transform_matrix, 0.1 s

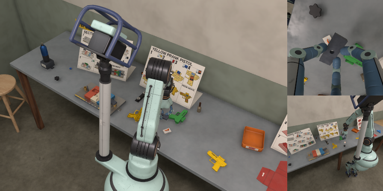R 330 117 128, 0 1 -100, 100 5 0, 27, tips 0 -27 147, 14 12 144, -14 12 144. Base. Camera -744 -502 1444, 59 42 -68, 58 -82 0
matrix: -0.045 0.999 0.002 0.330 0.999 0.045 0.006 0.117 0.006 0.003 -1.000 0.128; gripper: 0.027; thumb: 0.000 -0.027 0.147; index: 0.014 0.012 0.144; middle: -0.014 0.012 0.144
base: 0.000 0.000 0.000

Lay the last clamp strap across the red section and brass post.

matrix: -0.045 0.999 0.004 0.329 0.999 0.045 0.006 0.117 0.006 0.004 -1.000 0.129; gripper: 0.012; thumb: 0.000 -0.013 0.142; index: 0.009 0.005 0.141; middle: -0.009 0.005 0.141
base: -0.035 0.026 0.000
